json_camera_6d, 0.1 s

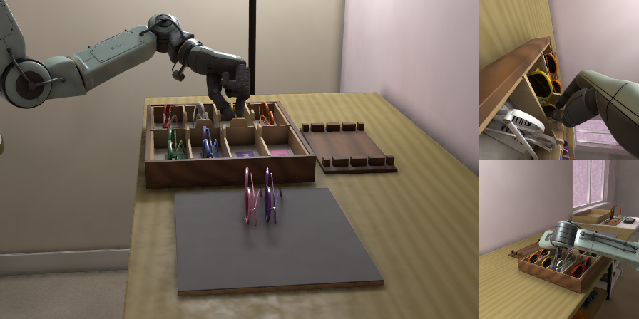R -9 -103 1424, 18 88 -44, 98 -19 2, 0, tips 19 44 149, 22 63 151, 8 54 75, -13 52 67. Base. Camera 467, 0 -94 -35
{"arm": {"position": [-0.009, -0.103, 1.424], "rotation": [0.065, 0.435, 0.898, 0.981, -0.194, 0.023], "gripper": 0.000, "thumb": [0.019, 0.044, 0.149], "index": [0.022, 0.063, 0.151], "middle": [0.008, 0.054, 0.075], "ring": [-0.013, 0.052, 0.067]}, "base": [0.000, 0.000, 0.000]}

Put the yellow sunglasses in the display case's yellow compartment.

{"arm": {"position": [-0.009, -0.102, 1.424], "rotation": [0.065, 0.435, 0.898, 0.981, -0.194, 0.023], "gripper": 0.000, "thumb": [0.019, 0.043, 0.149], "index": [0.022, 0.066, 0.151], "middle": [0.008, 0.053, 0.076], "ring": [-0.013, 0.052, 0.067]}, "base": [0.000, 0.000, 0.000]}
